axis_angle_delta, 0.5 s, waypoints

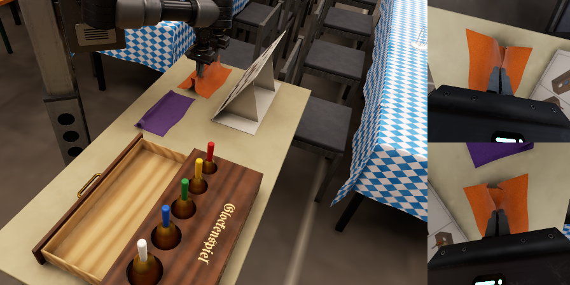R 462 19 69, 0 0 -100, -72 70 0, 3. L 576 134 69, 0 0 -100, 72 -70 0, 3. Base. Camera 29 -1226 922, 29 66 -69, 94 -32 8

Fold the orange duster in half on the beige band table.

right position: 0.7 -0.7 1.7; gripper: 0.0
left position: 0.7 -0.7 1.7; gripper: 0.0
base: 0.0 0.0 0.0
